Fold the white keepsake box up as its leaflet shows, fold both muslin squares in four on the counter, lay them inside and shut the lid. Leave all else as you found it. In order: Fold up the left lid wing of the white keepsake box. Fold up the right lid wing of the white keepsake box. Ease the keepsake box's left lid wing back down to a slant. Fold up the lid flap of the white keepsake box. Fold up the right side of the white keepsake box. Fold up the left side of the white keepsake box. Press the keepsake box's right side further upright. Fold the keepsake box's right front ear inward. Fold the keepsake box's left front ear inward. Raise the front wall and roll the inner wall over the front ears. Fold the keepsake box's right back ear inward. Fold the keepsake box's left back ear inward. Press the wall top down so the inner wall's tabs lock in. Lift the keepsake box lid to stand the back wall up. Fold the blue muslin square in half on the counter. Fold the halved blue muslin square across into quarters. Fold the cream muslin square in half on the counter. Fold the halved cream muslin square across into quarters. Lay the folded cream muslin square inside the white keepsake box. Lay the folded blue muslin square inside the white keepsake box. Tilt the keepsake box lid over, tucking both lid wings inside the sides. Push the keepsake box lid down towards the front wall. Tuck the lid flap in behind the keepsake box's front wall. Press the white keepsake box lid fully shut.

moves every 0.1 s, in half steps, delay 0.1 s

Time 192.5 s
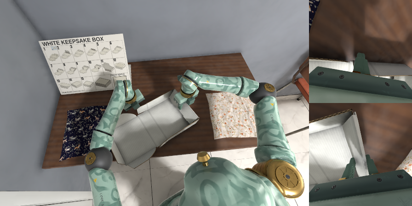C560 R535682352498600499585502553031e606632339 L475687352518598511583479552000e450641276

hold
hold
hold
hold
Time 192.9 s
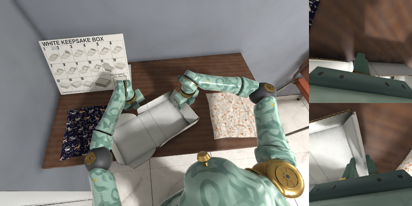C560 R535682352499600499585502553030e606632339 L475687352518598511583479552000e450641276

hold
hold
R503512499501500498496
R503512499501500498508
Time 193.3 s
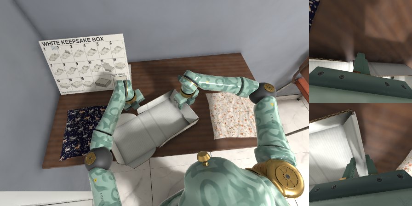C560 R535682352499600499585502553029e606632339 L475687352518598511583479552000e450641276

hold
hold
R503510499499500497500
hold
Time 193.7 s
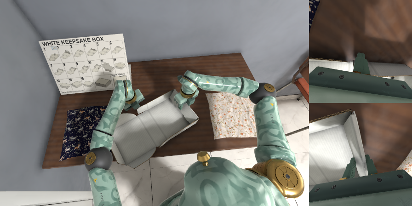C560 R535682352499600500585501553029e606633339 L475687352518598511583479552000e450641276

hold
hold
hold
hold
